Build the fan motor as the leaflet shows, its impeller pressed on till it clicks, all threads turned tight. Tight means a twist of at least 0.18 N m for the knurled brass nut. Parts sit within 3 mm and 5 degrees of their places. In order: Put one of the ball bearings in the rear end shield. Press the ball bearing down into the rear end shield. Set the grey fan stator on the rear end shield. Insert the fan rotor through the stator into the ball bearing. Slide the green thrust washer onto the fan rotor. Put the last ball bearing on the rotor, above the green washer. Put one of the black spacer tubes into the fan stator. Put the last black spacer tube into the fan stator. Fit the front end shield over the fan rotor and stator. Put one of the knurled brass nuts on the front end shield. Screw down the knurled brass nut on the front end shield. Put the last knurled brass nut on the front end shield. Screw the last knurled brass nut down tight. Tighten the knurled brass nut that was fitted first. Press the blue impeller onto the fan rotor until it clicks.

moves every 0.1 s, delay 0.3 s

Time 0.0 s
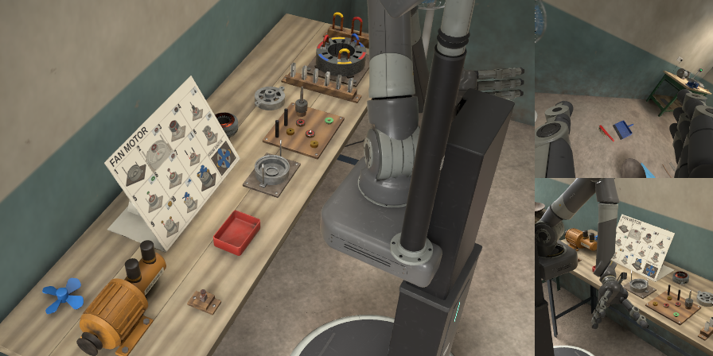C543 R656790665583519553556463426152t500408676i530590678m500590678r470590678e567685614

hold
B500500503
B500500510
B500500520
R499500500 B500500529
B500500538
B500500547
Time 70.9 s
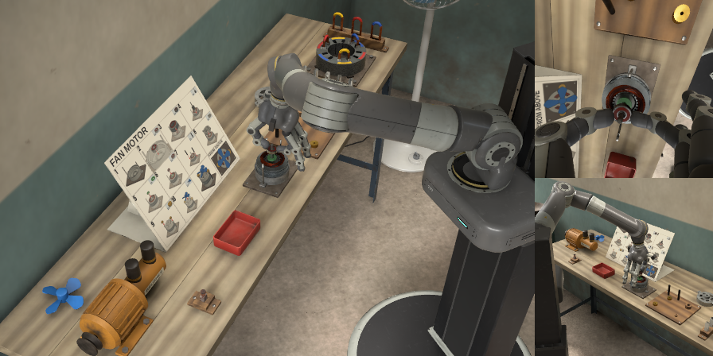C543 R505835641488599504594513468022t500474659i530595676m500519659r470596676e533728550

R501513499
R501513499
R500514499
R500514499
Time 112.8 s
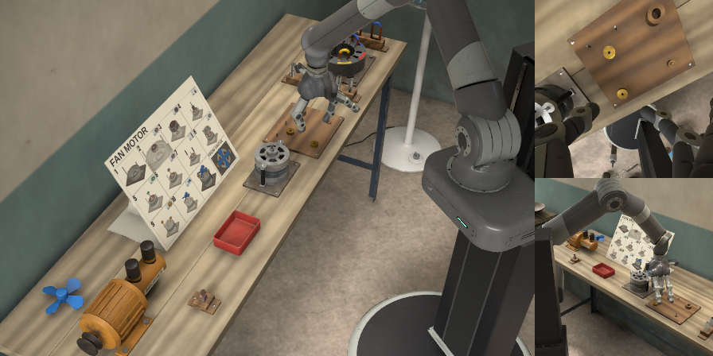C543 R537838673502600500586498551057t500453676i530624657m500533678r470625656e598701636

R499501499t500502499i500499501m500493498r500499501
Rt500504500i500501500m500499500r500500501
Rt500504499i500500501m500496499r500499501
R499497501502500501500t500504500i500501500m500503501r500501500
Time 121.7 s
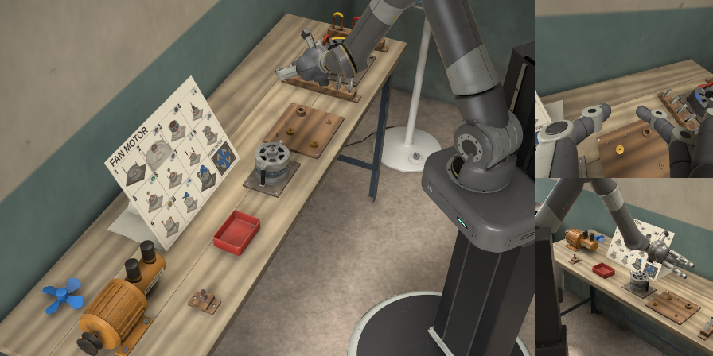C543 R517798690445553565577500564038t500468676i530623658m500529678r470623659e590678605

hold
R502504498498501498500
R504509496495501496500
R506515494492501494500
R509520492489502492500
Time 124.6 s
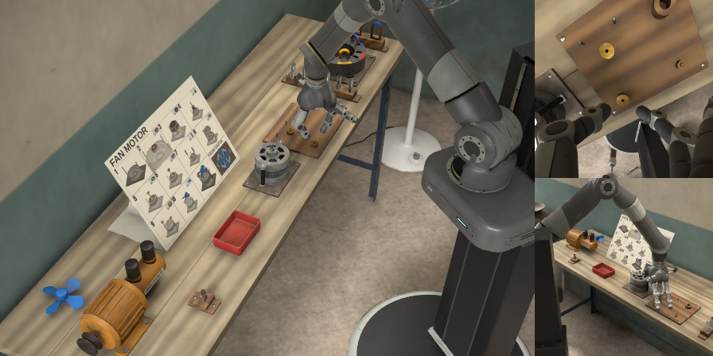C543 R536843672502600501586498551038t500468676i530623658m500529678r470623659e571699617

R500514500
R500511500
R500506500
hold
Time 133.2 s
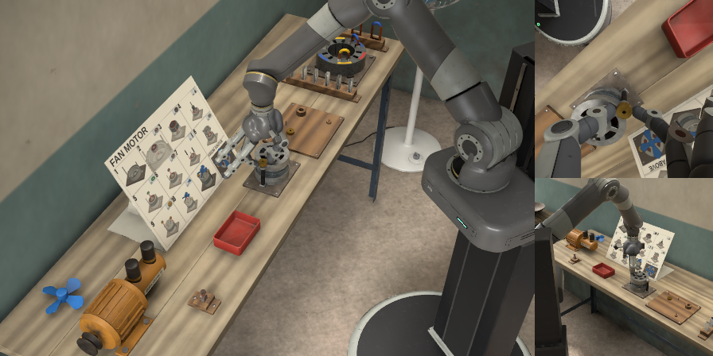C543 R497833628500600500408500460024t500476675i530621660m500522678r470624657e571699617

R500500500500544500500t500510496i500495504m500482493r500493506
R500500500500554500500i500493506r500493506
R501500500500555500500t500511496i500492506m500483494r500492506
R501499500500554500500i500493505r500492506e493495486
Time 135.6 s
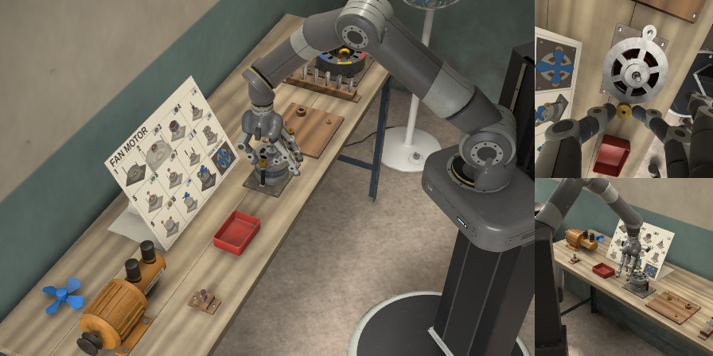C543 R497833628500600500598500481024t500475675i530599674m500523678r470601674e553696583

R500500500500445500500i500506497m500502500r500506496
R500499500500445500500i500514492r500512492e511498521
R500500499499446500500t500499500i500516490r500517488
R500500500499446500500i500516489r500515490
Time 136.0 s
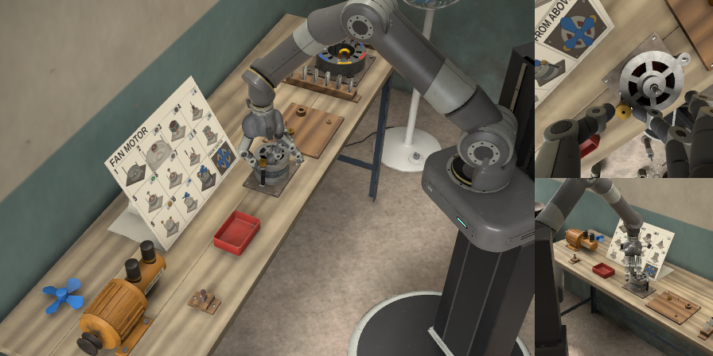C543 R497833629500600500585500553026t500474676i530600674m500524678r470601674e557695590

R500500500500446500500i500513490r500513490
R501500500500446500500
R501500500500446500500e511502520
R500500500499446500500i500502498r500503498
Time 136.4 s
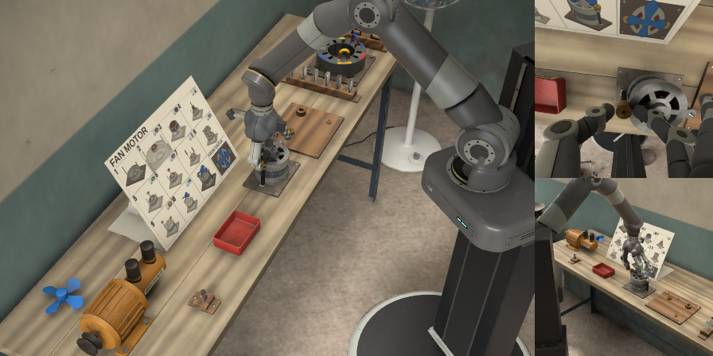C543 R497833628500600500518500598028t500473676i530619662m500525678r470619662e561695599

R500500500499446500500
R500500500500446500500i500501499
R500500500500446500500i500501499
R500500500500446500500r500502498e510505518
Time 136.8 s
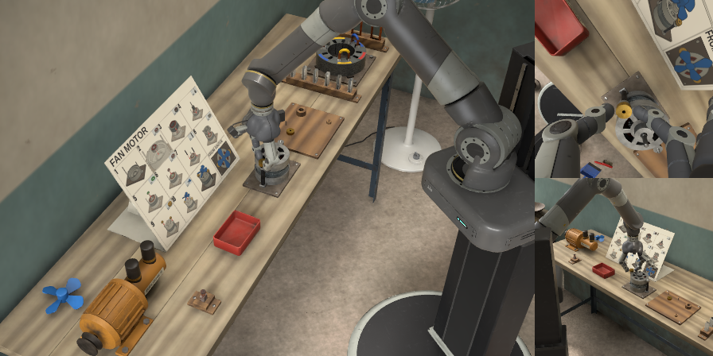C543 R497833628500600500448500585028t500473676i530623658m500525678r470625657e564695605

R501500500500446500500r500502498
R501500500500446500500
R500500500500449500500
R500500500500469500500
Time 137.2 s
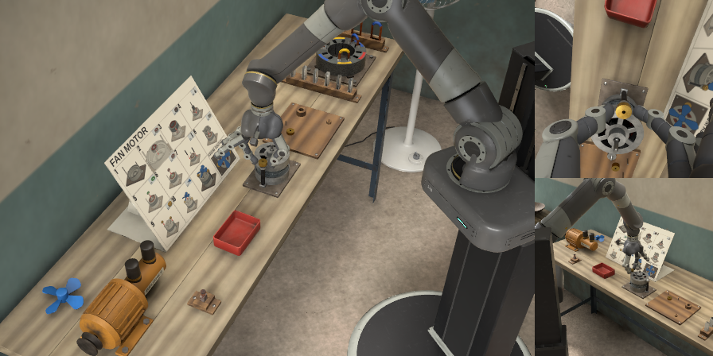C543 R497833628500600500400500508028t500473676i530624657m500525678r470623658e569698614

R500500500500490500500r500503497
hold
hold
R500500500500500500500t500504500m500495500r500502498
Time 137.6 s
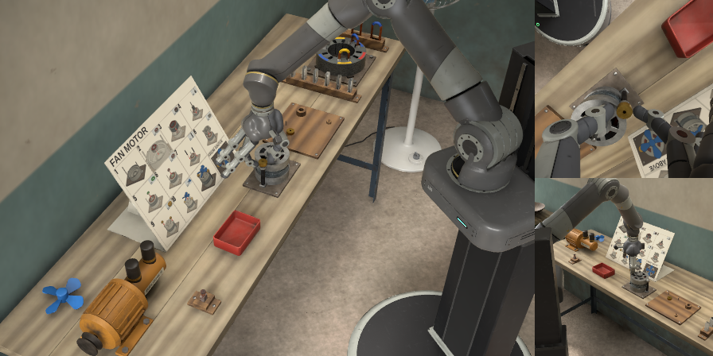C543 R497833629500600500408500460028t500473676i530624657m500525678r470623659e571699617

R500500500500499500500
Rt500504500m500495500
R500500500500505500500t500499500m500498499
R500500500500524500500t500504499i500497502m500492497r500501499
R500500500500544500500t500508497i500493506m500485494r500497502e495497491
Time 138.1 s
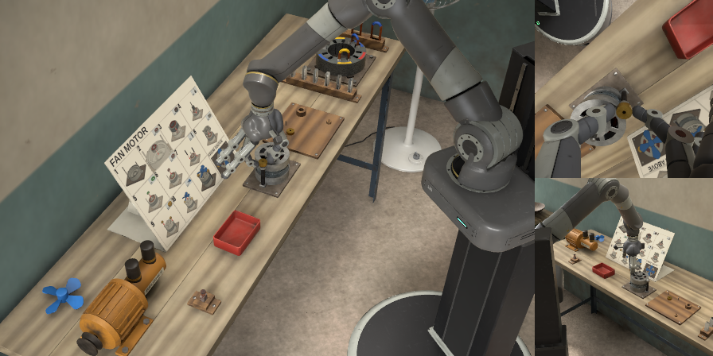C543 R497833628500600500409500459023t500476676i530624657m500522679r470622660e571699617

R500499500500553500500t500510496i500492506m500482493r500493505
R501499501500555500500i500492506m500484494r500492506
R501499500500555500500t500510497i500492506m500483494r500495504
R501499500500554500500i500492505r500498501
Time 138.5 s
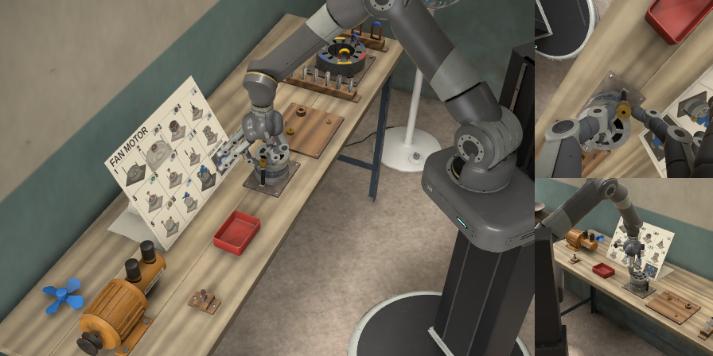C543 R497833628500600500400500504020t500477675i530620660m500520678r470618663e569698613

R501499500500554500500i500492505
R501499500500554500500i500492505e492496486
R501499500500555500500i500492505r500502498
R501499500500555500500i500492504
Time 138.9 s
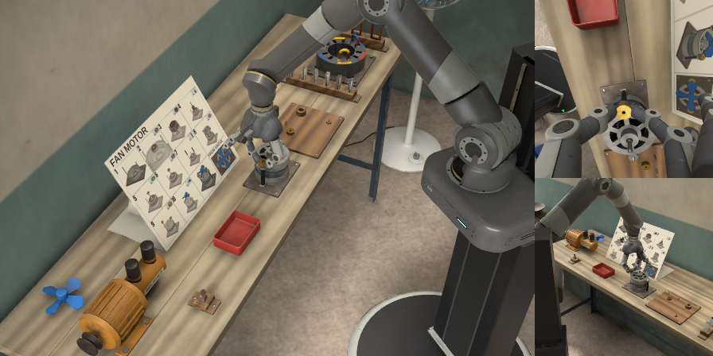C543 R497833628500600500436500577019t500477675i530611667m500520678r470607671e565696606

R500499499500554500500i500492504
R500499499500554500500i500493504e492499483
R500499499500554500500
R501499500500554500500
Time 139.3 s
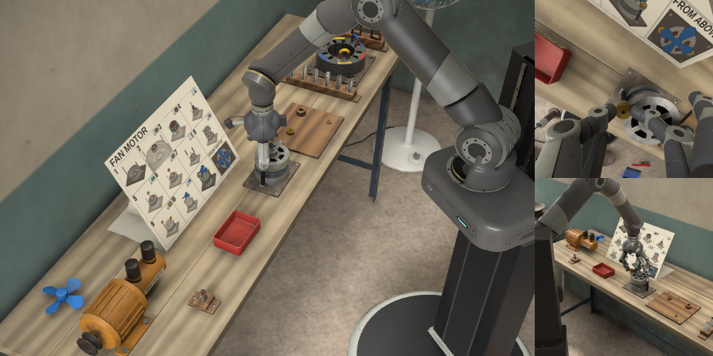C543 R497833629500600500514500599019t500477675i530601673m500520678r470602674e561695598

R500499500500554500500
R500499500501555500500e491502482
R500499500501554499500
R500499500500550500500t500508497i500499500m500487495r500505497
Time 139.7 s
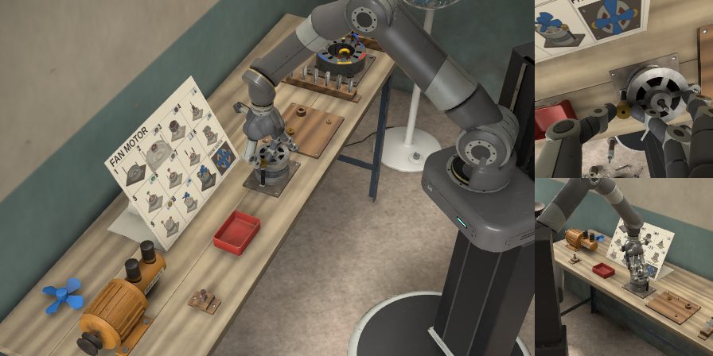C543 R497833629500600499583501556019t500477676i530596676m500520678r470602674e557695590

R500499500500531500500t500503499m500496499r500502499
R500499500t500499500i500501500m500501500r500501500
Rt500498500i500501500m500502500
R500499500500496500500t500497500m500502500
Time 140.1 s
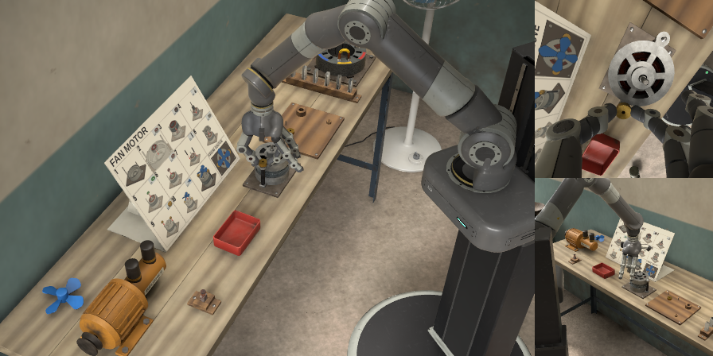C543 R497833628500600500599500483020t500477676i530595676m500520678r470603674e553696584

R500500500500477500500r500499501
R500500500500456500500i500505497m500502500r500503498
R500500500500447500500r500504498e511496520
R501500500500446500500i500506497r500504497
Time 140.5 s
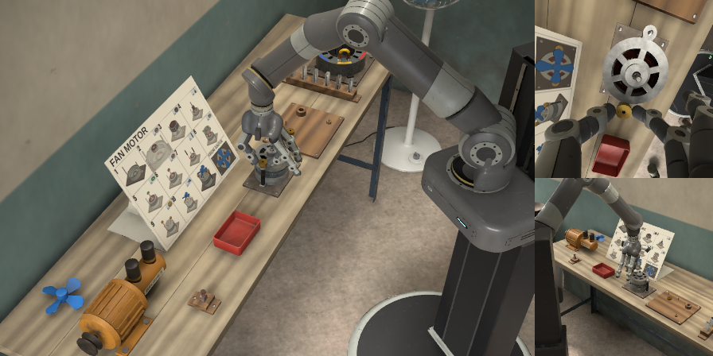C543 R497833628500600500599500486025t500474676i530596676m500523678r470603674e554696585

R501500500500445500500i500514492r500508495
R500500499499445500500i500518488r500510493
R500500500499446500500i500516489r500512492
R500500500500446500500i500512491m500501500e511500521
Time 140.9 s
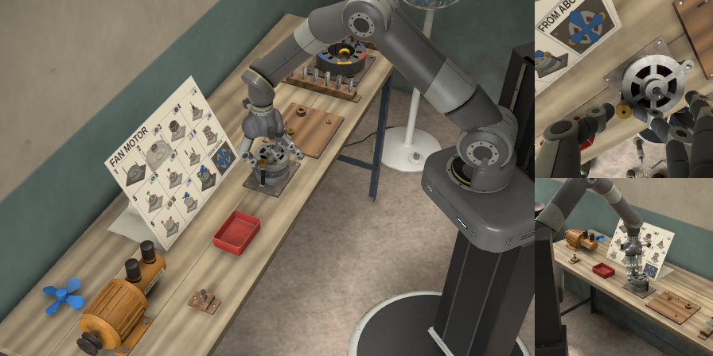C543 R497833629500600500579499561028t500473676i530602673m500524678r470605672e558695593

R500500500500446500500r500506495
R500500500499446500500i500505496r500508493
R501500500499446500500r500507494
R501500500500446500500i500502498
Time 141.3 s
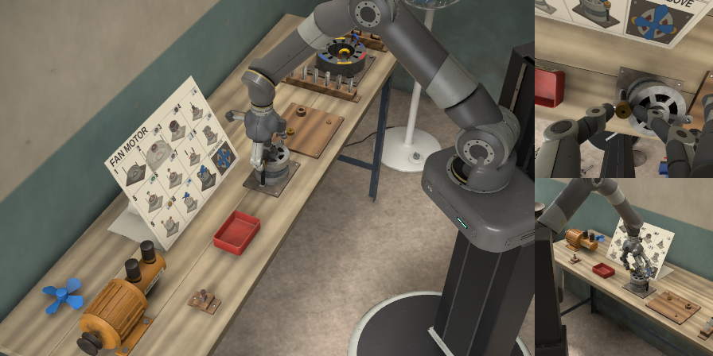C543 R497833628500600501507499600028t500473676i530620661m500525678r470616664e562695601

R500500500500446500500r500503497
R500499500500446500500i500501499e510505519
R500499500500446500500
R501500500499446500500
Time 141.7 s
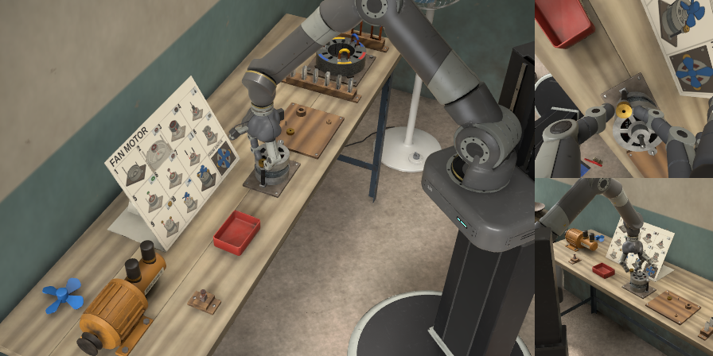C543 R497833628500600500439500579029t500473676i530623658m500525678r470623658e565696606

R500501500499446500500
R500500500500450500500t500504500m500495500
R500500500500468500500t500505500m500494500
R500500500500488500500
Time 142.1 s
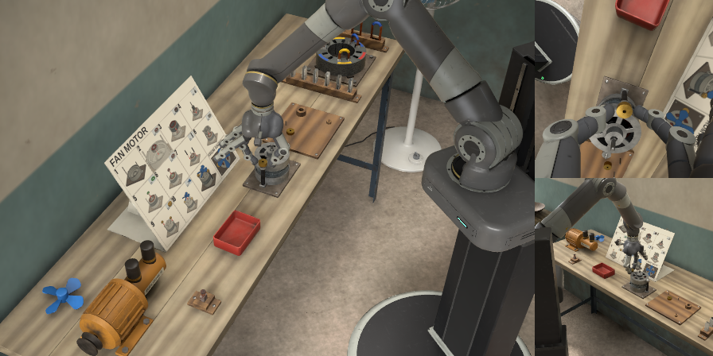C543 R497833628500600500400500508029t500473676i530624657m500525678r470624657e569698614

R500500500500499500500t500501500m500497499r500500501
R500500500500506500500t500504498i500496504m500491496r500497503
R500500500500525500500t500508497i500493506m500485494r500493506e497498495
R500500500500544500500t500510496i500493506m500483493r500493506
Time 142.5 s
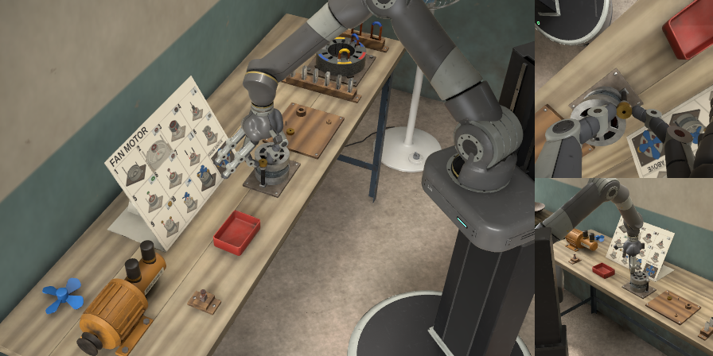C543 R497833628500600500409500459022t500477676i530624657m500522679r470625657e571699618

R500499500500553500500t500511496i500492506m500483493r500492506
R501499500500555500500i500492506m500483494r500492506
R500499500500555500500i500492506r500492506e493495486
R500499500500554500500i500492505r500492505
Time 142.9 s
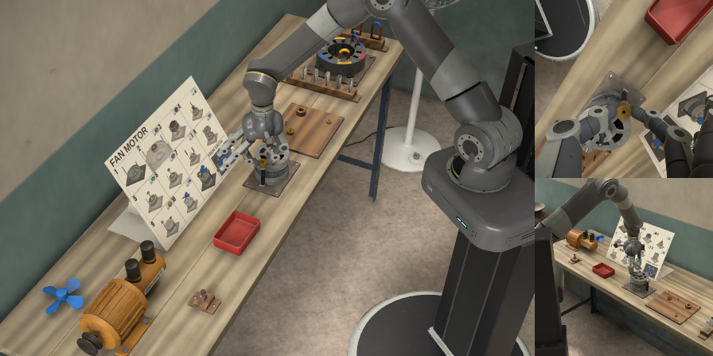C543 R497833628500600500400500504020t500477675i530618662m500520678r470619662e569698613

R500499500500554500500i500492505r500492505
R500499500500554500500i500492505r500492505
R501499500500554500500i500492505r500492505e492497484
R501499500500554500500r500492505
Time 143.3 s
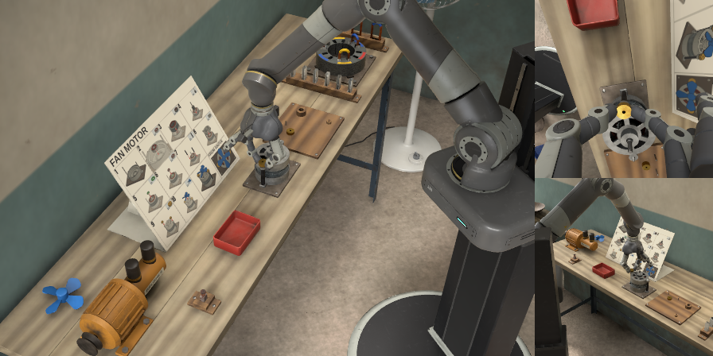C543 R497833628500600500429500570019t500477675i530610668m500520678r470611668e566696608

R500499500500555499500
R500499500500555499500
R500500500501554500500e492499483
R501499500501554500500
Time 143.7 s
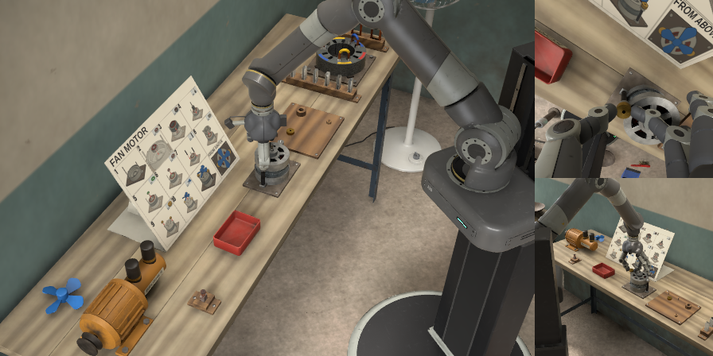C543 R497833628500600500503500600019t500477675i530601674m500520678r470601674e562695601

R501499500500554500500
R500500500500554500500
R500499500500554500500
R500499500501551500500e491502483
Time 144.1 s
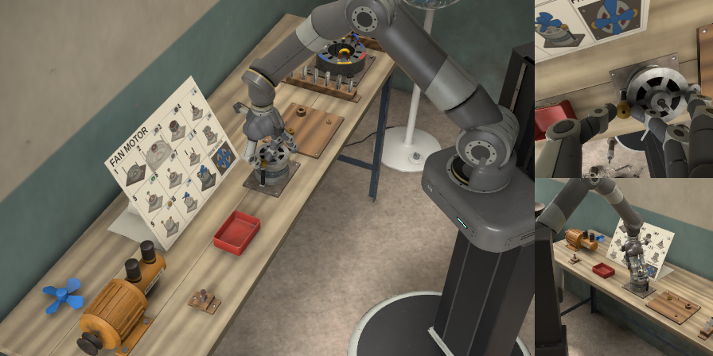C543 R497833628500600500583500556019t500477675i530600675m500520678r470598676e557695591

R500499500501532500500
hold
hold
hold
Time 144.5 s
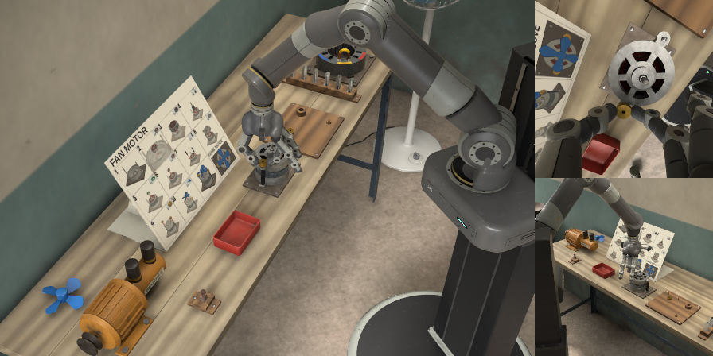C543 R497833628500600500598500482019t500477675i530600675m500520678r470598676e553696584

Rt500505498m500492497
R500499500500499500500t500499500m500499500
Rt500498500m500501500
R500499500500497500500t500497500m500502500
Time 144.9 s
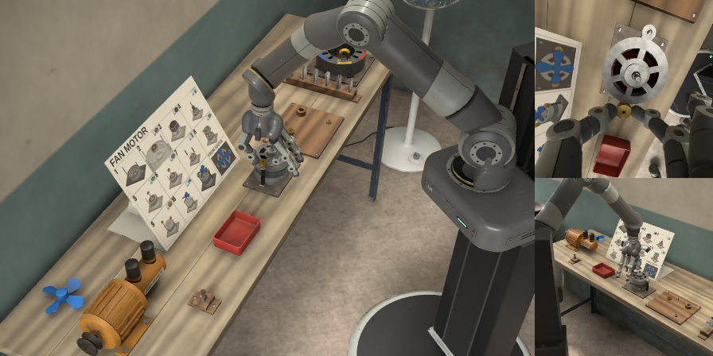C543 R497833628500600500598500480019t500477675i530600675m500520678r470598676e553696584

R500500500500478500500m500502500
R500500500500456500500
R500500500500447500500
R501500500500446500500
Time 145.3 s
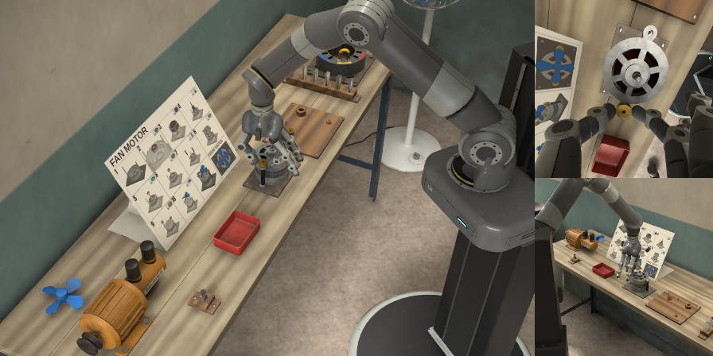C543 R497833628500600500599500486024t500475675i530600675m500522678r470598676e554695585

R501500499499446500500i500512493m500502500r500513492e511499522
R500500500499445500500i500518488r500515491
R500500501500445500500i500517488r500516490
R500500499500446500500t500499501i500513490r500514490
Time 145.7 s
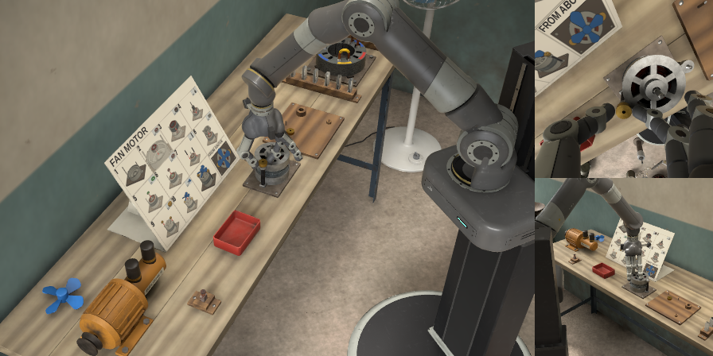C543 R497833628500600500579500561026t500474675i530600675m500523678r470598676e558694593

R500500499500446500500i500508493r500511491e511502520
R500500500500446500500t500499500i500506495r500508493
R501500501500446500500i500504497r500505495
R501500499499446500500r500503497
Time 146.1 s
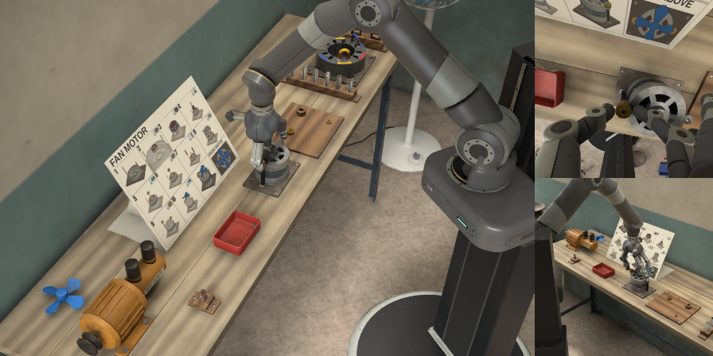C543 R497833628500600500507500600028t500473676i530619662m500525678r470617664e562695601

R500500499499446500500i500501499r500502498
R500500501500446500500e509505518
R500500501500446500500i500502498
R500500500500446500500
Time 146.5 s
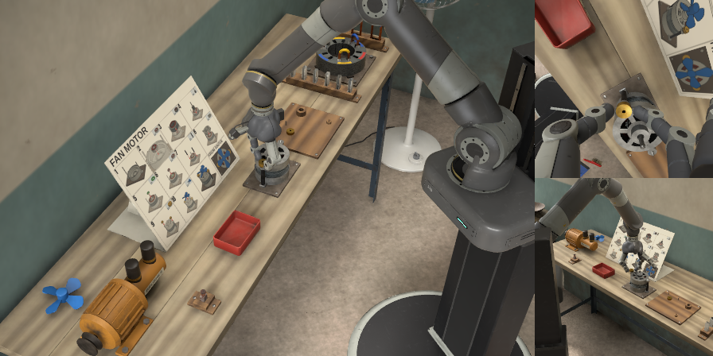C543 R497833628500600500431500572029t500473676i530624658m500525678r470623658e566696609

R500500500500446500500r500501500
R500500500500450500500t500503500m500495500e508507515
R500500500500469500500t500504500i500502498
R500500500500489500500t500504500m500495500
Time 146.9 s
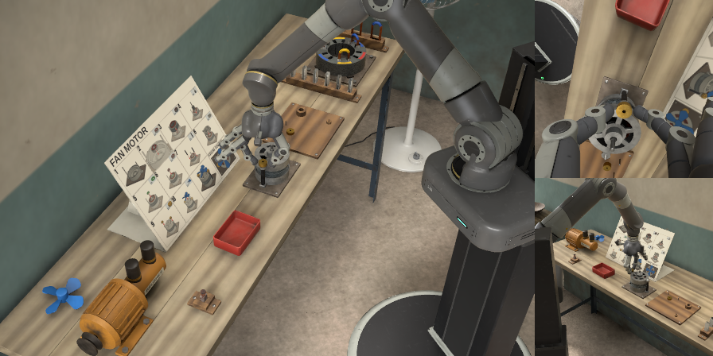C543 R497833629500600500400500497029t500473676i530622659m500525678r470624657e570698616

Rt500504500m500499499
R501500499500505500500t500502499m500494498r500499501
R501500500500525500500t500506498i500499500m500488496r500496503
R500500500500545500500t500509496i500495504m500481493r500492507
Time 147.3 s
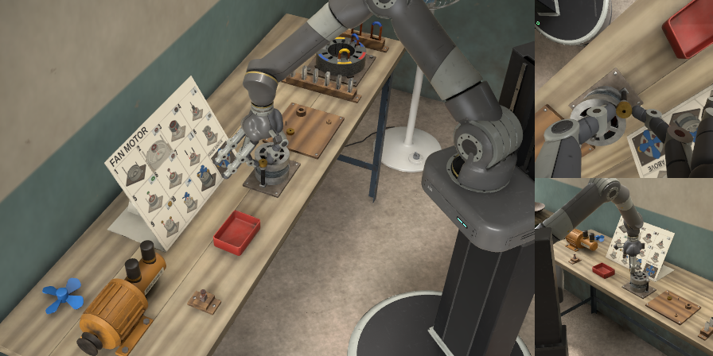C543 R497833628500600500409500459023t500476676i530622660m500522679r470625657e572700618

R500499500500553500500i500493506
R501499500500554500500t500510496i500494505m500482493r500492506e493495487
R501499500500554500500t500510497i500495503r500492506
R501499500500555500500i500495503r500492506
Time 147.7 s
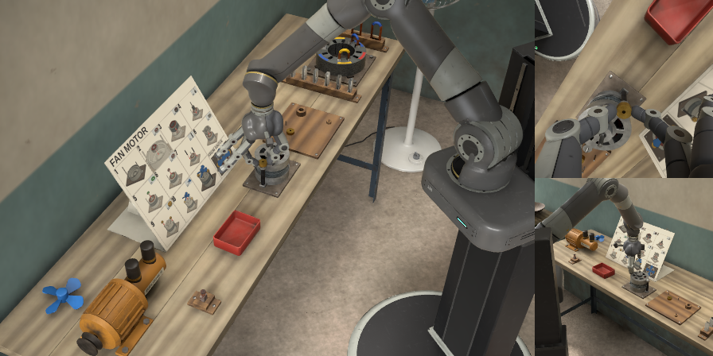C543 R497833628500600500400500504020t500477675i530616665m500520678r470620661e569698613

R501499500500555500500r500492505
R500499500500554500500
R500499500500554500500e492497485
R500499500500554500500i500505497r500495503
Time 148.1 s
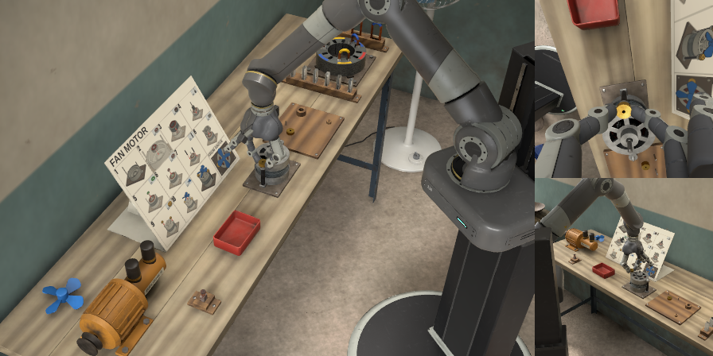C543 R497833628500600500429500570019t500477675i530607671m500520678r470612667e566696608

R501499500500554500500r500493504
R500499499500554500500
R500499499500555500500e491500482
R500499500500554500500
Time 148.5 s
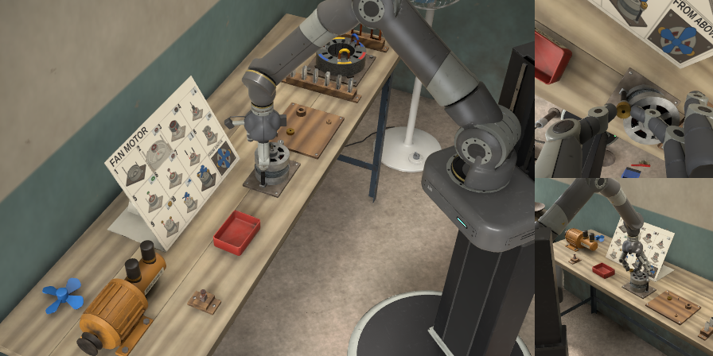C543 R497833629500600500514500599019t500477675i530604673m500520678r470604672e561695599

R500499500500554499500
R500499500501554499500e490501481
R500499500501554500500
R500499500500551500500t500508497m500487495r500499500
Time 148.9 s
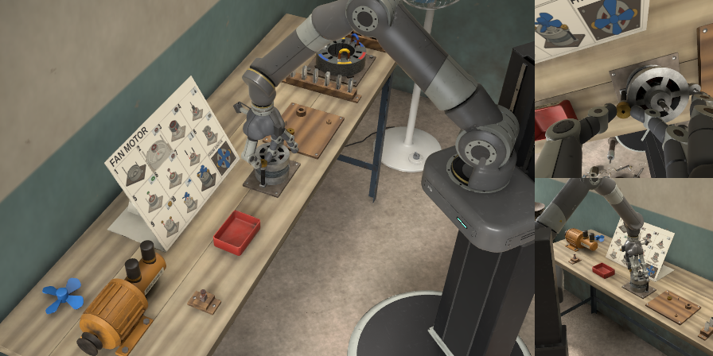C543 R497833628500600499577501564019t500477675i530608671m500520678r470599675e558695593

R500499500500531500500t500503499m500496499
Rt500499500m500501500r500501500
Rt500498500m500502500r500501500
R500500500500497500500t500497500m500502500
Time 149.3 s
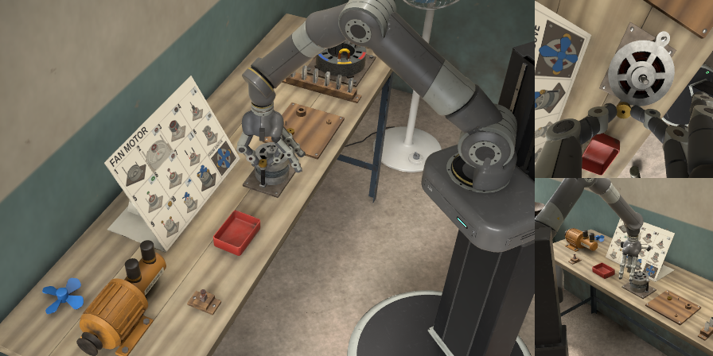C543 R497833628500600500598500483020t500477675i530608670m500520678r470598675e553696584

R500500500500478500500
R500500500500456500500
R501500500500446500500e511497520
R500500500500445500500
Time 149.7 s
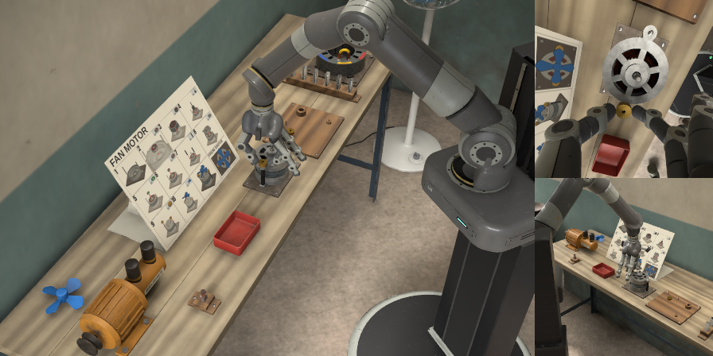C543 R497833628500600500599500486025t500475676i530608670m500523678r470599675e554696585

R500500500500446500500i500508494m500502500r500512492
R500500499500446500500i500507495r500518488
R501500499500446500500t500499500i500513490r500519487e511500521
R501500500499446500500r500515489
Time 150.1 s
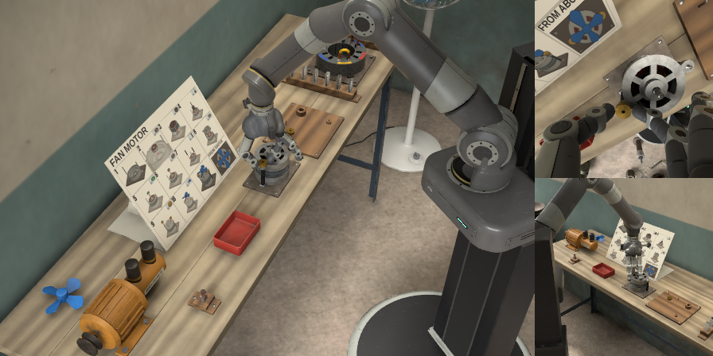C543 R497833629500600500579500562026t500474676i530608670m500523678r470599675e558695593

R500500501499446500500i500509492
R500500500500446500500i500505495r500505496
R500500499500446500500i500504496r500503497
R501500500500446500500i500503497e510504519
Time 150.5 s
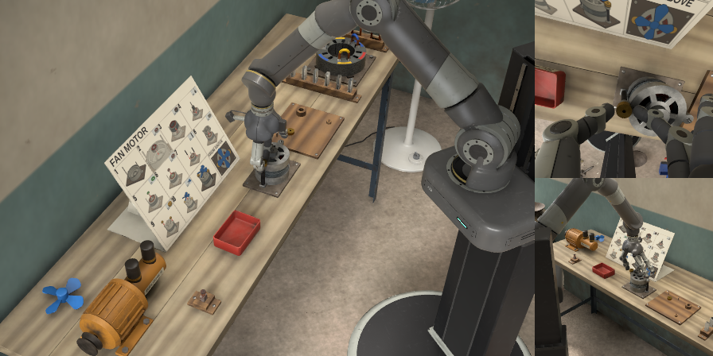C543 R497833629500600500508500600029t500473676i530620662m500525678r470620661e563695602

R500500501500446500500i500503497
R500499500500446500500
R500499499500446500500i500507494
R500500500500445500500
